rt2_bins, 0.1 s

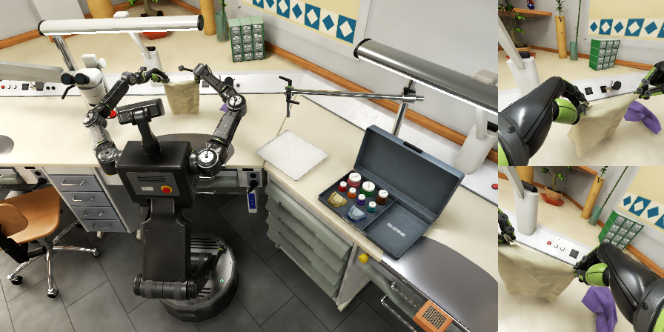R 689 -40 241, 25 31 -92, 96 0 26, 0, tips 18 48 124, 26 54 127, 5 39 120, -10 43 56, -22 42 51. L 689 141 243, 20 -67 -71, -97 -2 -25, 0, tips 18 -47 121, 23 -59 125, 5 -52 123, -10 -43 56, -22 -42 51. Base. Camera -938 -536 1235, 69 10 -71, 8 -99 -6

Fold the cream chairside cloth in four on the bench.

0 131 128 128 128 126 128 255 128 128 128 128 128 128 128 128 128 128 128 128 128 128 128 132 128 128 129 124 128 255 128 128 128 128 128 128 128 128 128 128 128 128 128 128 128 128 128 128
